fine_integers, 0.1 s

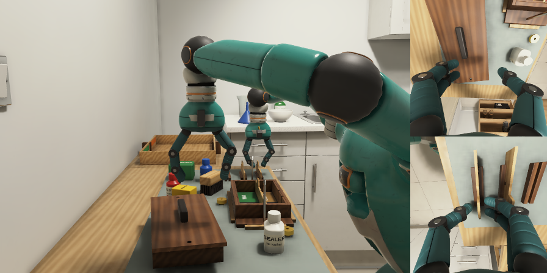R 348 -347 886, -1 0 -100, 100 -1 -1, 21, tips 0 -19 146, 12 18 147, -12 18 146. L 532 195 1000, 0 0 -100, -100 0 0, 70, tips 0 44 146, 12 -43 147, -12 -43 146. Base. Camera 512 904 1197, 2 -99 -17, -100 -1 -2
34843,-34709,88579,-22315,-22044,127,2052,0,-1938,14567,1152,1819,14670,-1151,1830,14649,53246,19510,100009,22253,-22175,99,6998,0,4404,14555,1151,-4322,14669,-1152,-4284,14647,0,0,0

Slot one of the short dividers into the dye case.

34841,-34704,88578,-22314,-22045,129,1378,0,-1438,14567,1152,1319,14670,-1152,1330,14649,53230,19490,100031,22267,-22178,102,7026,0,4412,14548,1151,-4301,14643,-1151,-4320,14648,3,1,0
